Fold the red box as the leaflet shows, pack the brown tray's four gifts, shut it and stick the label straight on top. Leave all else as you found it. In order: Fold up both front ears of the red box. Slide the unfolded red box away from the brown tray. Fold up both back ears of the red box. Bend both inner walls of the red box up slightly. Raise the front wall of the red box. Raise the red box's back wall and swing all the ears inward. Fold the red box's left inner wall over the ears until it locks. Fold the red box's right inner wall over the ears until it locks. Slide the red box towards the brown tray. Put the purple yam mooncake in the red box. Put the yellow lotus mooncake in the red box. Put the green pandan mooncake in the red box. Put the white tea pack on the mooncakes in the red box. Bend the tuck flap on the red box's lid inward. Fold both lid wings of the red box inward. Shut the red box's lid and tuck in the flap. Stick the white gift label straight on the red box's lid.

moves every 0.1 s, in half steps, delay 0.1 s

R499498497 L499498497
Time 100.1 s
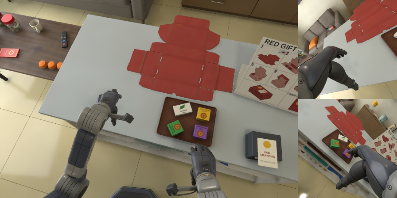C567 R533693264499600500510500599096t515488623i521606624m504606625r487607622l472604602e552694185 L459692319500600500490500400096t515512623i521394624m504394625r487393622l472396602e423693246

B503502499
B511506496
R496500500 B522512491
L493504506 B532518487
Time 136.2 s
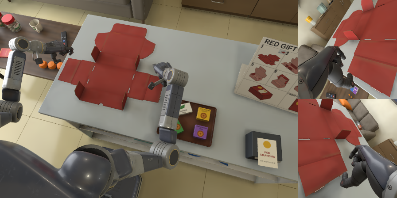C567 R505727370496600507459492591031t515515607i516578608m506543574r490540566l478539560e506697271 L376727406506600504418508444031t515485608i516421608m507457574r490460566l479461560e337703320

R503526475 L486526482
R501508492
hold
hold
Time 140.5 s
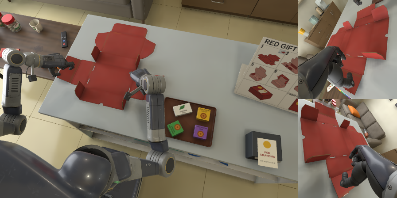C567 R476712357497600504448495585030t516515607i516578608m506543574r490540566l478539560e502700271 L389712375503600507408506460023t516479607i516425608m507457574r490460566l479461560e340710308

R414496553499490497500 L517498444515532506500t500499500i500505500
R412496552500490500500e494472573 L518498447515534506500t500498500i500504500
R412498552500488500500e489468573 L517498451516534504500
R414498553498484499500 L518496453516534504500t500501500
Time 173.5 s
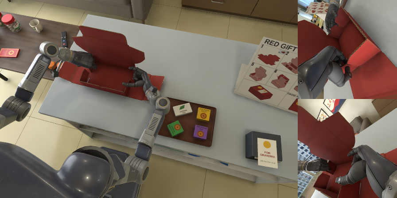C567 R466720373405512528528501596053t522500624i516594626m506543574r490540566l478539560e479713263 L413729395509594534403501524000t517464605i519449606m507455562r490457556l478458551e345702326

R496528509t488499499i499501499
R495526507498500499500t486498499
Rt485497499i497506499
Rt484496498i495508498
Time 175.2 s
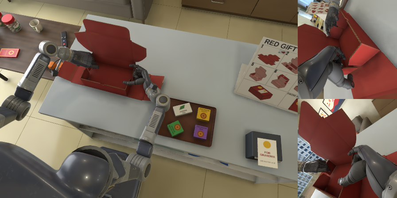C567 R466719376405513528528500596057t514499624i516599625m506543575r490540566l478539560e480712264 L413727394508594533403500524032t515486609i516422608m507456573r490459562l478461556e345701326

Rt481493495i490500498 L486422480r500500502
Rt490495498i494498500 L467430485496494499500t501499500r500500502l501500502
R497532492t499504500i498492501m500500498r500500499l501500499 L450456496491486496500m500500501r500500502
Rt500507501i498490502m500500497r500500497l501500497 L443482508486478492500l500500501e476502491
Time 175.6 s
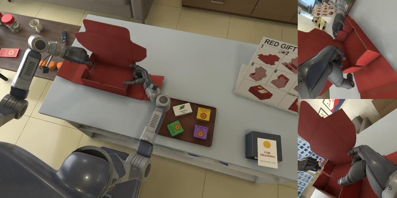C567 R466720375405513528528500596053t518500625i518594626m506543574r490540566l479539559e480713264 L406714392509595531402502520031t516485608i516421608m507456574r490459565l479461559e342700327

Rt497509501i497490501m500500497 L446498514485472490500e478506485
Rt494505500i496497500m500500497r500500497l500500497 L449506515485470490500r500501501l500500501
Rt494501500i496501499m500500497r500500497 L449506517485470488500
R495520496495500502500t493500499i496502499m500500497r500500497l500500498 L446506518485470488500
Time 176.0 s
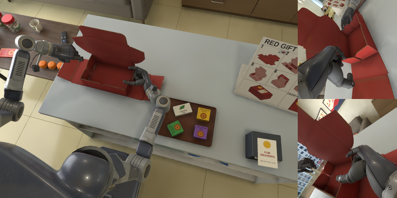C567 R466721375405513528528500596045t522505625i520588627m506543570r490540563l479539556e480713264 L396714394510597523401510500031t516485608i516421608m507456574r490460566l479461560e339701324

Rt492498499i495503499m500501498r500501498l500501499 L443510519486468486500
R496520499i495503499m500501500 L439518520487470484500
Rt493497500i495503499m500500501r499501501l500500501 L436526523489472483500
R497520497t493497500i495504499m500500502r499500502l500499502 L434540528491472479500
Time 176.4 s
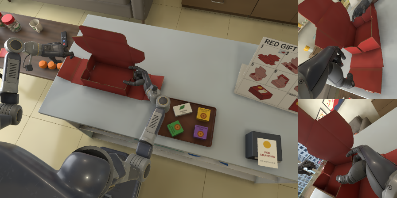C567 R466721375405513528528500596048t523503625i520589627m506544568r490541561l479540555e480713264 L381717399518597516406522473031t516485608i516421608m507456574r490460566l479461560e336704319

Rm500500502r500500502 L435548529493474478500
Rt493497499m500500502r500500502l501500502 L446548524494480481500
Rm500500502r500500502 L461538519497484486500
Ri495503499m500500502 L479520511
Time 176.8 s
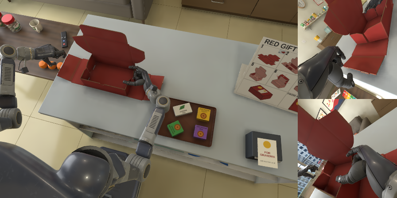C567 R466721375405513528529500596049t523503625i520591626m506544571r490541563l479540557e480713264 L370726404529594515415533459031t516485608i516421608m507456574r490460566l479461560e336706315

Rt492497500l500500501 L495506502501498498500
Rr500500501
Rm500500501 L503500499
hold
hold
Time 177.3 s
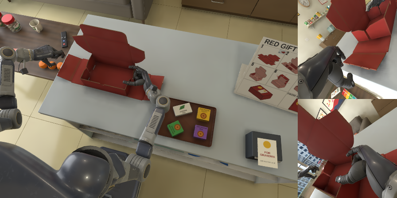C567 R466721375405513528529500596050t523502625i521592626m506544572r490541565l479540558e480713264 L369728404531594516417535457031t516485608i516421608m507456574r490460566l479461560e336706315

L502500501
L504502501
hold
L502500501
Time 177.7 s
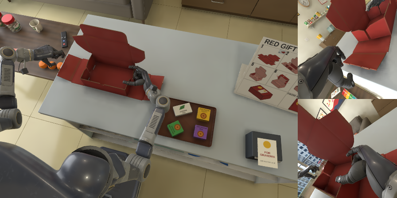C567 R466721375405513528528500596051t523502625i521592626m506544573r490541565l479540558e480713264 L369728405531594516417535457031t516485608i516421608m507456574r490460566l479461560e336706315

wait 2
L508518497
L519536496501500498500
L533540493
L542532490503500497500
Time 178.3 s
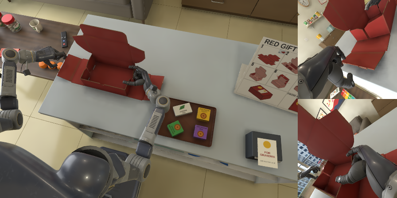C567 R466721375405513528528500596051t523502625i521592626m506544573r490541565l479540558e480713264 L371732404531594516417535457031t516485608i516421608m507456574r490460566l479461560e337707314

L548512486
L544488485502500494500
L533466487508500486500
L523452490511500476500
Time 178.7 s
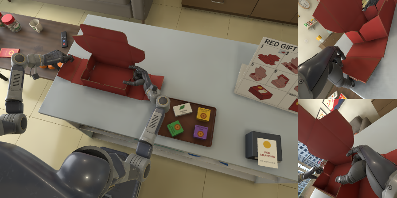C567 R466721375405513528528500596051t523502625i521592626m506544573r490541565l479540558e480713264 L381733401535592518418540458031t516485608i516421608m507456574r490460566l479461560e342710309

L523442490511500476500
L530440488510500480500
L537440486508500484500t500501500e503506486
L542444486508500486500
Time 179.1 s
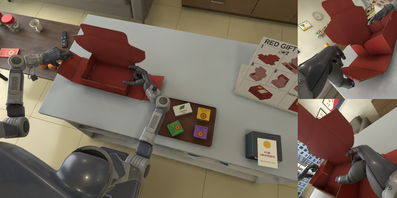C567 R466721375405513528529500596051t523502625i521592626m506544573r490541565l479540558e480713264 L387721399549583525426555462031t516485608i516421608m507456574r490460566l479461560e343712306

L546448485506500489500
L553452484503500493500
L560460482t501499499
L565468482
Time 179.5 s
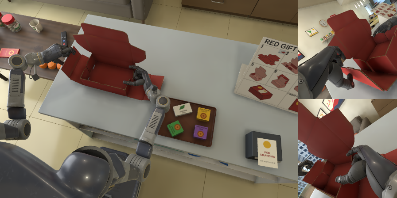C567 R466721375405513528529500596051t523501625i521593626m506544573r490541565l479540558e480713264 L395710397555579528430561464032t515486608i516421608m507456574r490460566l479461560e345712305

L567474481
L567480481
L570492480499500502500t501500500
L572504480498500506500
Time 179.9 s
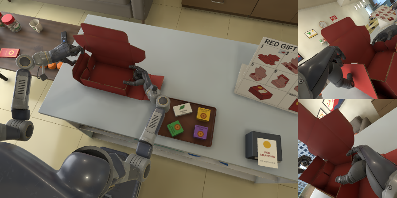C567 R466721375405513528528500596051t523501625i521593626m506544573r490541565l479540558e480713264 L410704392555579528430561464031t515485607i516421608m507456574r490460566l479461560e347713304

L572516480496500509500
L565526480492500514500
L551544483487500523500
L533552491488500525500
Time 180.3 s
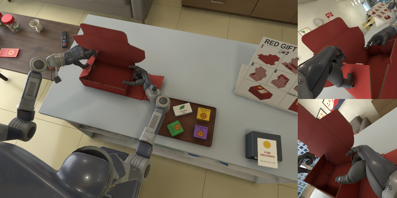C567 R466721375405513528528500596051t523501625i521593626m506544573r490541565l479540558e480713264 L425708387547585524424553461031t516485607i516421608m507456574r490460566l479461560e350712307

L503512497498508506500t501500501
L473464503506516485500
L447450510509518478500
L432460517509520478500
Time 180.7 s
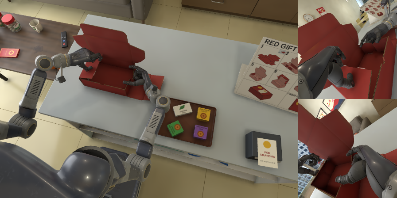C567 R466721375405513528528500596051t523501625i521593626m506544573r490541565l479540558e480713264 L424708387548586520421551467031t516484608i516421608m507456575r490460566l479461560e349711309

L421476521507520481500
L415488521505518487500t500501500
L409500521504518491500e467482526
L406512522500520494500t500501500
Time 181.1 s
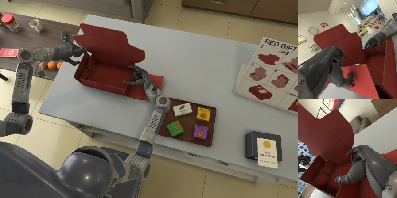C567 R466721375405513528528500596051t523501625i521592626m506544573r490541565l479540558e480713264 L407703391560578516424562481031t516485608i516421608m507456575r490460566l479461560e343709313

L404524521500518496500
L409532521501516498500
L428530515500512500500
L449524510500510500500
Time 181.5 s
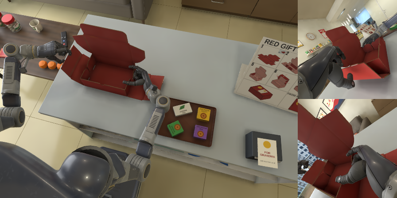C567 R466721375405513528528500596051t523501625i521592626m506544573r490541565l479540558e480713264 L389708395564576509424565490032t516485608i516421608m507456575r490460566l479461560e338705318

L473514505
hold
L502500501
hold
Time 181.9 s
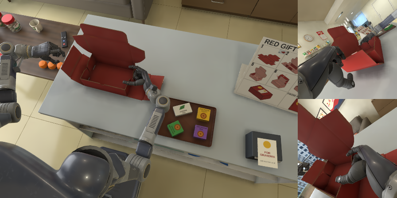C567 R466721375405513528528500596051t523501625i521592626m506544573r490541565l479540558e480713264 L382711396565576506424565493032t516485608i516421608m507456575r490460566l479461560e336702321

Li500500501
Lt500501504i499497506
Lt502508511i499489513
Lt500517514i499480514
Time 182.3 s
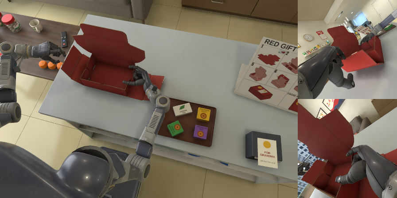C567 R466721375405513528528500596051t523501625i521592626m506544573r490541565l479540558e480713264 L382711396564576506424565493034t516486611i515418613m507456575r490460566l479461560e336702321

Lt497523510i501479508
Lt499517504i501488502
Lt500509500i501496500
Lt500503499i500499500
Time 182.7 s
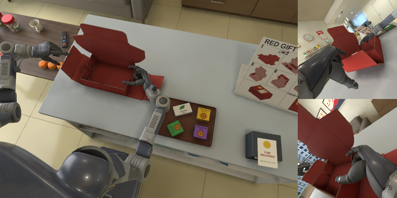C567 R466721375405513528528500596051t523501625i521592626m506544573r490541565l479540558e480713264 L382711396564576506424565493071t516511623i515395624m507456575r490460566l479461560e336702321

hold
L500500500t499492501i500504501
L489502502t500483502i500512502
L474502505t500484501i500512501
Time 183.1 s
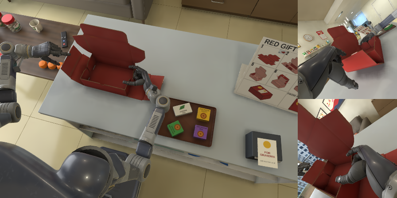C567 R466721375405513528528500596051t523501625i521592626m506544573r490541565l479540558e480713264 L382711396564576506424565493064t515507624i515399625m507456575r490460566l479461560e336702321

L467502507500502500500t500488500i500507499
L470504506500504500500t500489500i500503498
L477506504501504498500t500493500i500507499
L486508503501506498500i500502500
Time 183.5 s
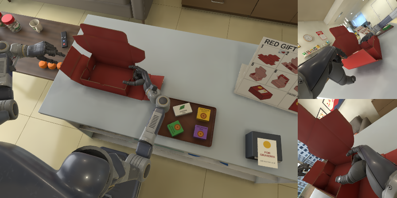C567 R466721375405513528528500596051t523501625i521592626m506544573r490541565l479540558e480713264 L375712397565576505424565495041t515489625i515411625m507456575r490460566l479461560e334700323

L493508502499508497500t500487499i500512500m500500498r500499498l500499498
L504512500500508496500t500499500i500505500m499500500r500499500l500499500
L534518489501512487500i500504500r500500501
L566522478500516478500m500500501l500500501
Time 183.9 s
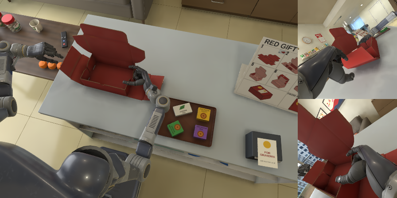C567 R466721375405513528528500596051t523501625i521592626m506544573r490541565l479540558e480713264 L376715397569572500428569500031t515484625i515420625m506456574r490459566l478460559e334698326

L580516475499510485500
L580506475500504494500e524526475
L576502475i500499500
L573504477
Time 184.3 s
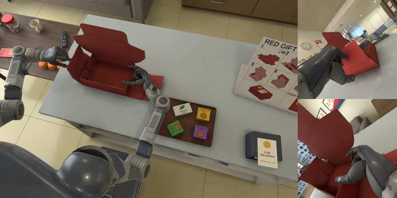C567 R466721375405513528528500596051t523502625i521592626m506544573r490541565l479540558e480713264 L391717392575567496434575504033t515486625i515420626m506456574r490460566l478461560e339701324

L572508478
L572508478500500504500
L565500482501500515500
L554492486500500528500
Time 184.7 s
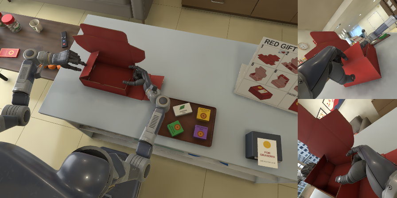C567 R466721375405513528528500596051t523502625i521592626m506544573r490541565l479540558e480713264 L406718387573569496432573504034t515486625i515419625m506456574r490460566l478461560e344706319

L537494493502500535500
L522500498503500537500
L516506498503500537500i500501500
L514508497501500537500
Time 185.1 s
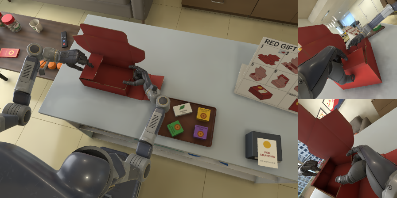C567 R466721375405513528528500596051t523502625i521592626m506544573r490541565l479540558e480713264 L413718386550587497413550505034t515487625i515419625m506456574r490460566l478461560e345705321

L513508499501500537500
L513508499504500536500e494482526
L511508500503500531500
L508506501500498522500
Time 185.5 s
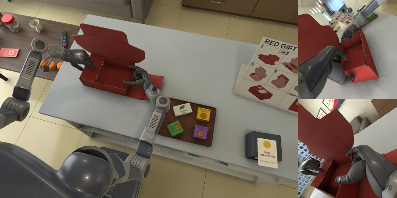C567 R466721375405513528528500596051t523502625i521592626m506544573r490541565l479540558e480713264 L414719386526597499404526505034t515487625i515420625m506456574r490460566l478461560e344701327

L506504500500498511500
L503502499500500504500i500499500
hold
hold
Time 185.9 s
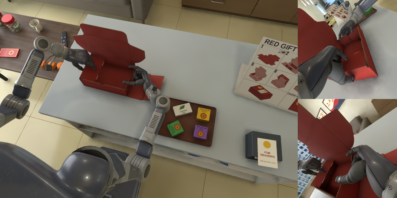C567 R466721375405513528528500596051t523502625i521592626m506544573r490541565l479540558e480713264 L414720386521598499402521505035t515488625i515420625m506456574r490460566l478461560e345700328

L502506501500502506500i500504500
L502510501501504515500t500500499i500505500
L502512501501506520500t500498500i500501500
L501514503502508522500t500492499i501506499m500500499r500500498l501500499
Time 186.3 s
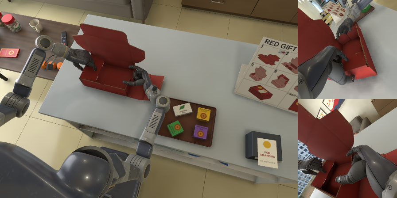C567 R466721375405513528528500596051t523502625i521592626m506544573r490541565l479540558e480713264 L414721386514599499401514507033t515487624i515422625m506456574r490460566l478461560e345699329

L501512503502508522500m500500498l501500498
L499510502501506520500t500493500i501507500m500500497r500500497
L497508501502506516500t500494500l500500498
L497506501501506513500t500494500i501506500m500500498
